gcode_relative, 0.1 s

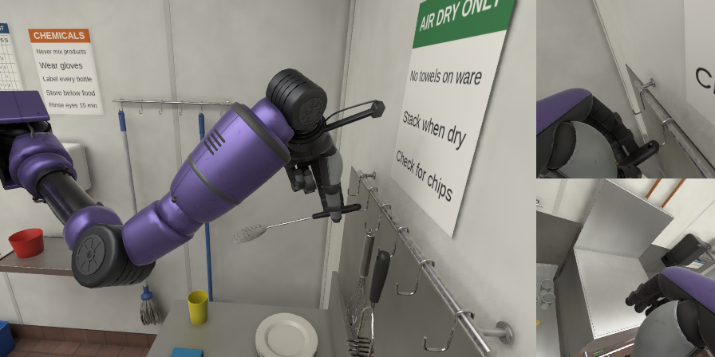R 560 55 1795, 0 0 -100, 100 0 0, 168, tips 26 -19 216, 37 182 218, 7 183 219, -22 184 213, -49 181 180. L 689 903 1504, 22 21 -95, 70 -71 1, 17, tips 25 -60 217, 41 -103 219, 11 -103 219, -18 -75 98, -39 -73 89. Camera 1085 322 1825, -70 63 -34, 66 75 2

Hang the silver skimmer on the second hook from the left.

T2 G91 G1 X0.5 Y0.6 Z-4.6 A2.6 B-2.7 C-0.1 S1.9
